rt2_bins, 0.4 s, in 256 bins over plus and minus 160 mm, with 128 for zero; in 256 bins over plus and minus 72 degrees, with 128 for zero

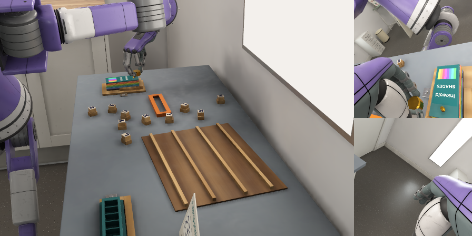R 355 -9 281, 0 0 -100, 100 0 0, 96, tips 15 -12 123, 21 106 124, 4 106 125, -13 107 122. L -230 475 75, 0 0 -100, -61 79 0, 19, tips 15 -30 123, 23 -64 125, 6 -65 125, -10 -43 56. Base. Camera 1095 374 532, -89 16 -43, 19 98 -3

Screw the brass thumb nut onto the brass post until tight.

0 128 128 128 128 128 128 0 128 128 128 128 128 128 128 128 128 128 128 128 111 133 126 128 129 130 243 128 128 128 128 128 128 128 128 128 128 128 128 128 128 128
